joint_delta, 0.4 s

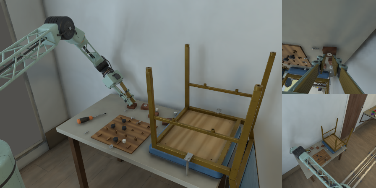R joints 35 71 67 -51 66 -46, 646 -727 48, -54 -48 -69, 67 -74 0, 28. Torso joints 46. Base. Camera -765 -489 803, 88 -19 -44, -24 -97 -6

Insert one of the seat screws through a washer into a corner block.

R509459545525460569492 B500500500
